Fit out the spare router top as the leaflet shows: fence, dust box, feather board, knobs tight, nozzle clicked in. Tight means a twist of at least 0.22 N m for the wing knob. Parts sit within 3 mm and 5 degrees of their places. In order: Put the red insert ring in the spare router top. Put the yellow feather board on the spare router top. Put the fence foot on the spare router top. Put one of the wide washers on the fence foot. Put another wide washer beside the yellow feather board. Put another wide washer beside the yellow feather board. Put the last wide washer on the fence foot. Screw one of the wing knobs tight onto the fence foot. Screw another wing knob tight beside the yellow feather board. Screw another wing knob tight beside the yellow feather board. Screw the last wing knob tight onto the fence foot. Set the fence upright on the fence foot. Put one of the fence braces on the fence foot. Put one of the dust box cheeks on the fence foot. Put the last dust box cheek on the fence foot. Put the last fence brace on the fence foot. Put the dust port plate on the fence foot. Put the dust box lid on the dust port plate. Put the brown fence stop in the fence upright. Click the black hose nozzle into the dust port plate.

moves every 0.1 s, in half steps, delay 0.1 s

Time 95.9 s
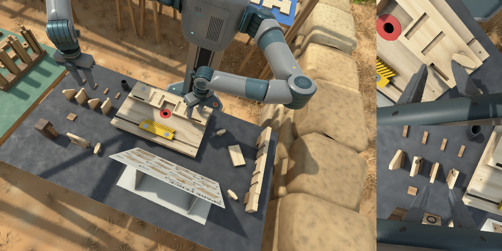C560 R413691394500600501598500482042e398611477 L534714381501600500582499557052e615634362

L547498560501468502500
L579500519501466502500
L594500479503466501500
L582500443502468499500
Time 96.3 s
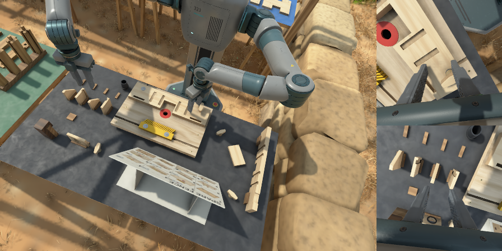C560 R412691394500600500598500482042e398611477 L537714390500600499571501571052e616633362

L556500421502468499500
L511500422500468500500e522498505
R501500502 L469500437499468498500e473498495
L436498472497468499500e437498487
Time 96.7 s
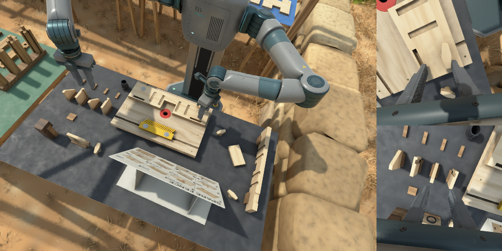C560 R413690394500600500598500482042e398611477 L547715380500600501557500582052e629634364

L420498508498468501500e416500486
L434498544498468501500
L461498569500468500500
L508498571500468500500
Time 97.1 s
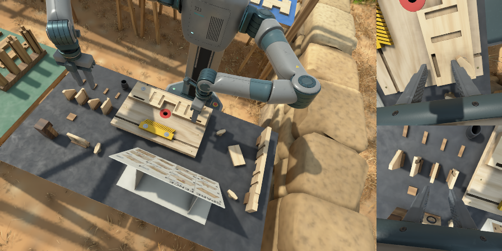C560 R413691394500600501598500482042e398611477 L537715378500600500541500591052e619633362

L554498561500468500500
L588500528500468500500
L603500494501468502500e606504520
L589500459500468500500e600502520
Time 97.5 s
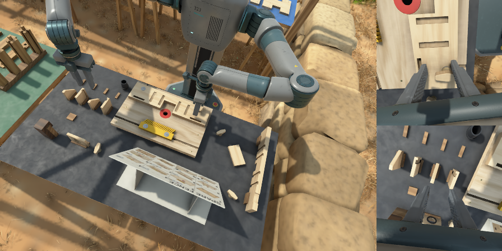C560 R412691394500600500598500482042e398611477 L541715388500600500525500597052e620633362

L558500436500468500500e574502517
L508500432500468500500e518502505
L463498440500468500500
L432498467499468498500
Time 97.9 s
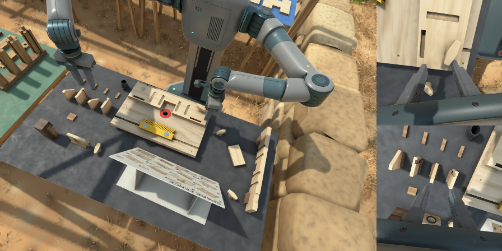C560 R413690394500600500598500482042e398611477 L551715380499600500507500600052e634633365

L419498500499468498500
L433498537500468500500
L466498564500468500500
L515498575499468503500
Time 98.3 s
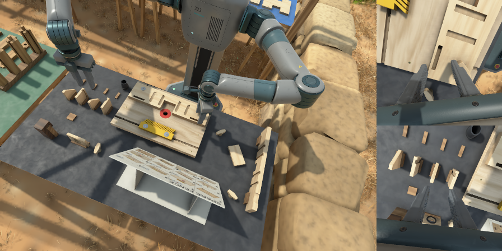C560 R413691394500600501598500482042e398611477 L540715377501600500489500599052e622633362

L559500572499468503500e539494508
L589500545501468502500e576500516
L603500512502468499500e602504521
L583500475502468499500e591506522
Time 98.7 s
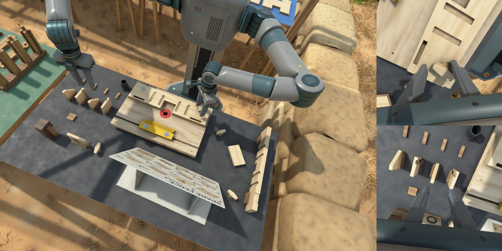C560 R413691394500600500598500482042e398611477 L545715387500600499472501596052e625632363

L552500445502468499500e563504517
L504500432500468500500
L461498434500468500500
L433498460499468498500
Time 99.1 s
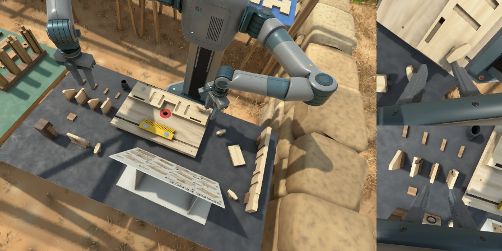C560 R413690394500600500598500482042e398611477 L555715381500600500455499589052e637633366

L422498492499468498500
L441500534498468501500
L470500569498468501500
L513500586498468501500e490496498
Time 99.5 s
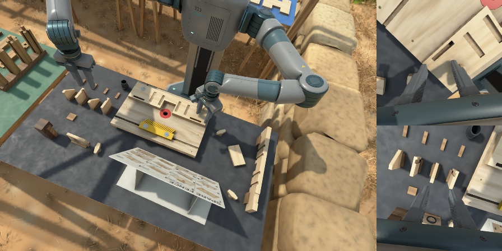C560 R413691394500600501598500482042e398611477 L545715378501600500440500580052e626633363

L551498587500468500500e528496505
L543498560501476502500e527498505
L506498522e496502500
L476500496e478500495
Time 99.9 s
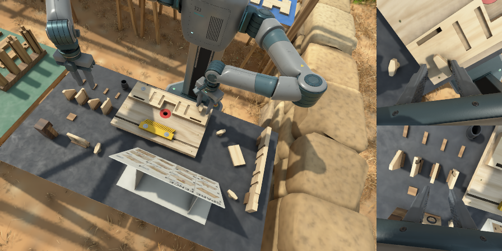C560 R413691394500600501598500482042e398611477 L547715389500600500429500570052e627632363

Le476502496
hold
hold
L503496501500500500500
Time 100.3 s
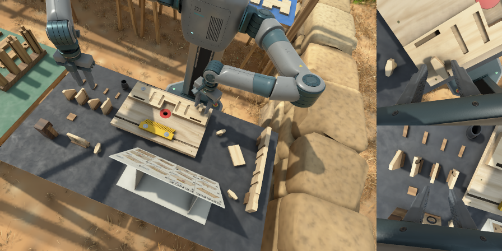C560 R412691394500600501598500482042e398611477 L545716389500600500426500567052e624632363

hold
L500498500500500500460
L500500500500500500460
L501500502500500500466
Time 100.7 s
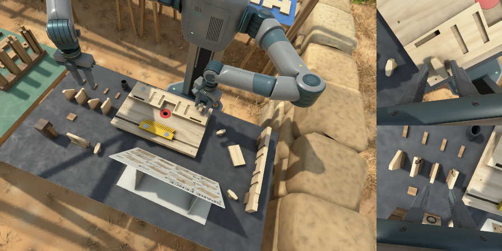C560 R413690394500600500598500482042e398611477 L545715389500600500426500567049e624632363

hold
hold
L503498501500532500500
L503498501500578500500
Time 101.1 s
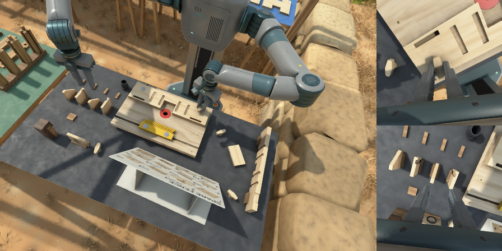C560 R413691394500600500598500482042e398611477 L545715390500600500426500567019e624632363

L503498501500618500500e504504498
L503498501500640500500
L503498501500632500500e502500499
L503498501500610500500
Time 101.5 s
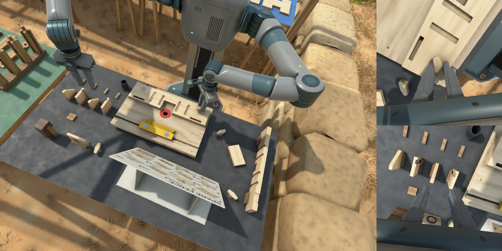C560 R413691394500600501598500482042e398611477 L545715389500600500478500598019e624633363

L503498501500586500500
L503498501500574500500
L503498501500568500500
L503498503500566500500e500498500
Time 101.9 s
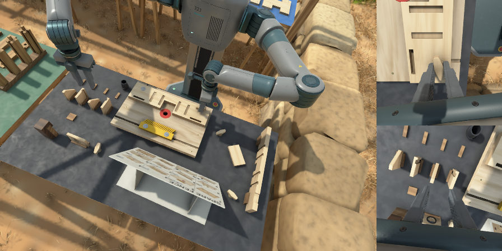C560 R413691394500600501598500482042e398611477 L545715389500600500526500596019e624633363

L503498503500556500500
hold
hold
hold
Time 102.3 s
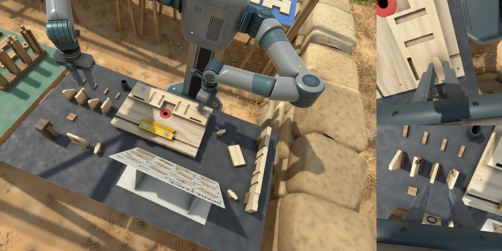C560 R413691394500600501598500482042e398611477 L545715389500600500550500587019e624633363

hold
hold
L503498503500504500519
hold
hold
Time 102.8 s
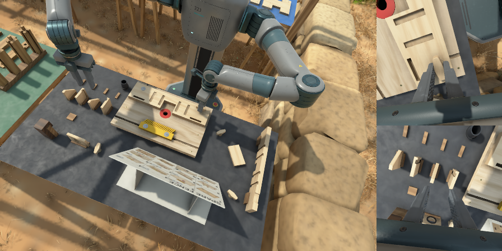C560 R413691394500600501598500482042e398611477 L545715389500600500551500586019e624632363

hold
hold
hold
L501486502
L501470502
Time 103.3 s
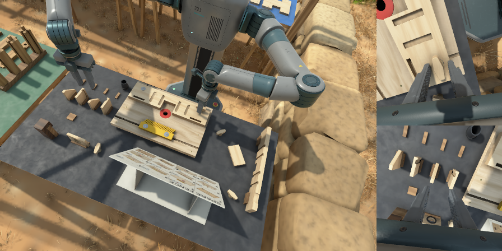C560 R413691394500600501598500482042e398611477 L545715389500600500553500585038e624632363

L505444497500498500500
L514430491500490500500
L537446474500468500500
L564476453500442500500e578488521
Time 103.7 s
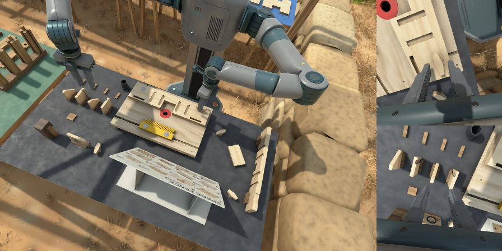C560 R413691394500600501598500482042e398611477 L545709389500600500552500586038e625628364

L591514430500416500500e607512528
L610542414500398500500e624530535
L619560405500390500500e627546541
L618568408500392500500e612546543
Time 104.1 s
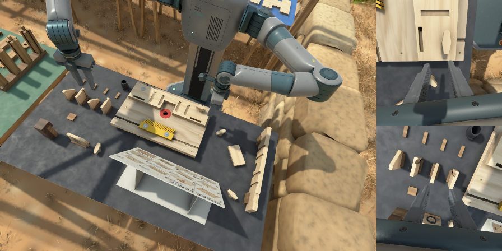C560 R413691394500600500598500482042e398611477 L557708379500600500515500599038e640628367

L594574431500416500500
L561572456499446498500
L530554480
L512530492497488499500
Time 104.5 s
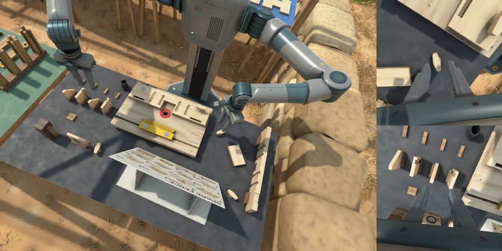C560 R413690394500600500598500482042e398611477 L572719367499600501466499594038e656636373

hold
hold
L501498502
hold
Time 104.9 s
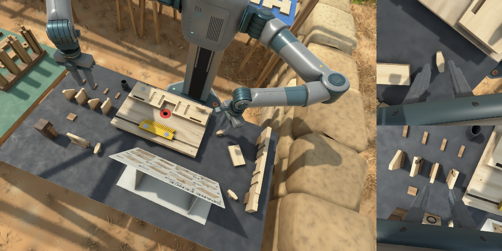C560 R413691394500600501598500482042e398611477 L574723365500600500461500592038e656638373

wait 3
L498498501
hold
hold
L501498502
hold
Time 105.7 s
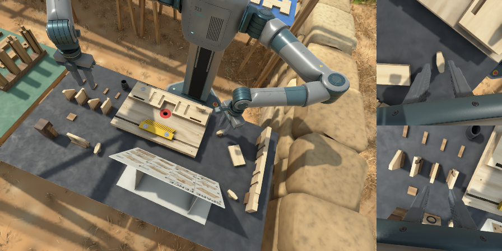C560 R413691394500600501598500482042e398611477 L573723365500600500461500592038e656638373

hold
L502506504
L503516505500502500500
L502526508
L501530506
L503540505
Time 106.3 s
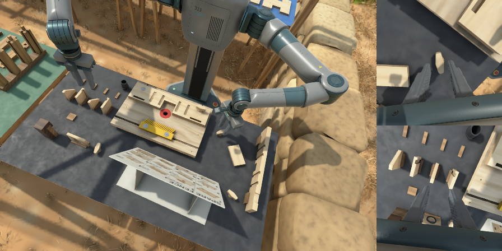C560 R413691394500600501598500482042e398611477 L573726366500600500462500592038e656639373

L502546504
L501540502
L501530502
hold
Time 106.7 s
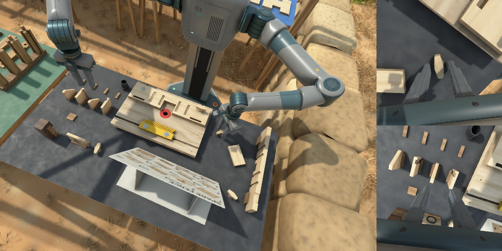C560 R413691394500600501598500482042e398611477 L574732366500600500462500592038e655643373

hold
hold
hold
L501500502500500500462
hold
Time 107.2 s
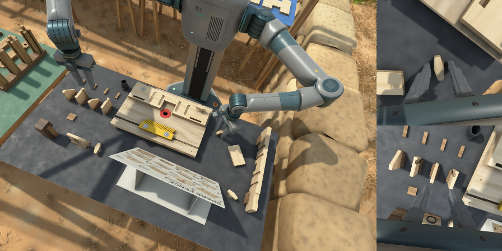C560 R413691394500600501598500482042e398611477 L574734366500600500462500592038e655644372

hold
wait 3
L501490502
L501478502
L501454502e498472501
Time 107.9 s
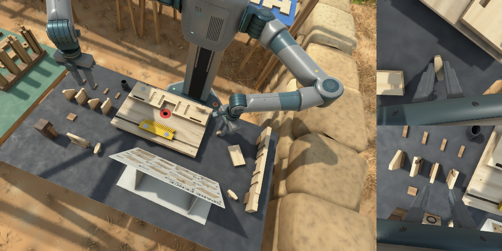C560 R413691394500600501598500482042e398611477 L574734366500600500462500592019e655644372

L501432502
L496410500
L487400500500502500500
L463406495500504500500
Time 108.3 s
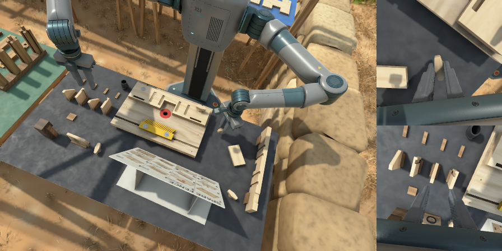C560 R413691394500600501598500482042e398612477 L573725366500600500462500592019e656639373

L433424489502508499500
L395448482502512499500e391466455
L366468476500514500500e362472449
L344480473498516501500
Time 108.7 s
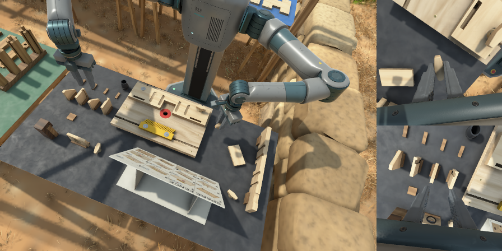C560 R413690394500600501598500482042e398611477 L565712365500600500465500594019e648632370

L335486472498518501500
L334486473498518501500
L333488471499518503500
L333488471499518503500
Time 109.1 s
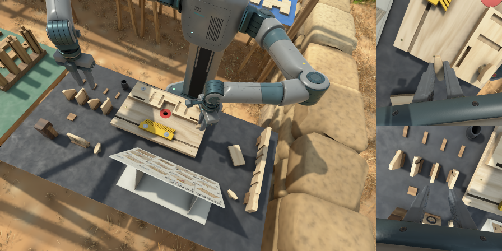C560 R413691394500600501598500482042e398611477 L539710360501600501474500597019e623630363

L337492471499518503500
L354500475499516503500
L378508479497514503500
L421510486
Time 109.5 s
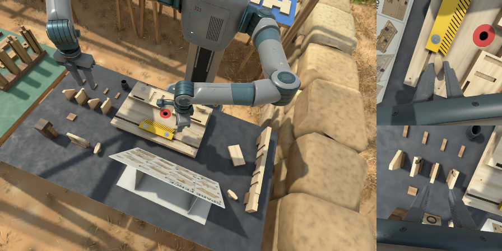C560 R413691394500600501598500482042e398611477 L516709356501600501482499598019e597631362

L459508492
L488502497498502501500
hold
hold
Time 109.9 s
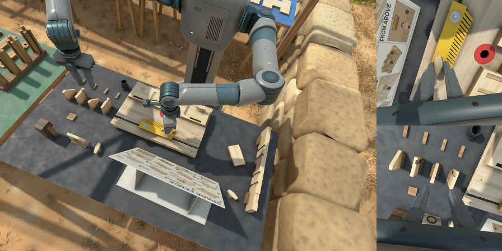C560 R413691394500600501598500482042e398611477 L503710354500600500487500599019e588633363

hold
hold
hold
hold
